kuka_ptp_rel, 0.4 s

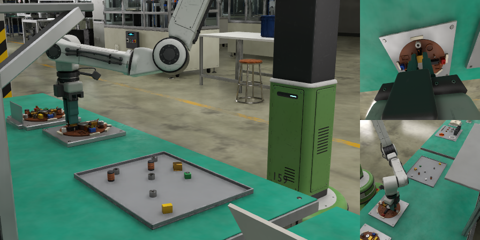R joints 1 20 44 86 -14 -100 -45, 667 -306 58, 0 0 -100, -2 -100 0, 16. Torso joints 602. Base. Camera 1264 1003 411, -60 -76 -25, -78 62 -1

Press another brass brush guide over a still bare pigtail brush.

PTP_REL {A1 0.28, A2 -0.16, A3 -0.14, A4 -1.70, A5 0.21, A6 1.73, A7 0.28}
GRIP(0.2)
